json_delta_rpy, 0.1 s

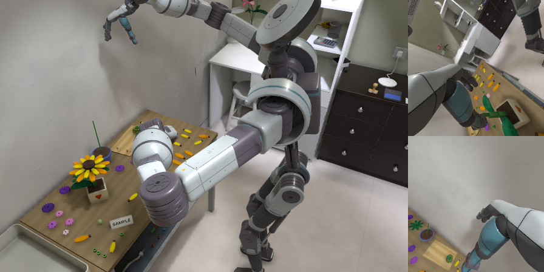R 804 -133 633, 0 0 -100, 100 0 0, 119, tips 21 -14 152, 30 130 154, 6 130 155. L 512 123 253, 41 -14 -90, 33 95 0, 85, tips 21 -6 153, 33 -110 155, 9 -112 154. Base. Camera -27 1146 1271, 24 -73 -64, -95 -31 0

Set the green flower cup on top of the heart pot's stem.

{"left": {"position": {"x": 16.5, "y": -16.5, "z": 1.2}, "rotation": {"roll": 0.3, "pitch": 1.2, "yaw": 2.7}, "grip": 0.66, "thumb": {"thumb_x": 0.1, "thumb_y": -1.3, "thumb_z": 0.0}, "index": {"index_x": 0.0, "index_y": 1.5, "index_z": 0.0}, "middle": {"middle_x": 0.5, "middle_y": 1.0, "middle_z": 0.0}}}
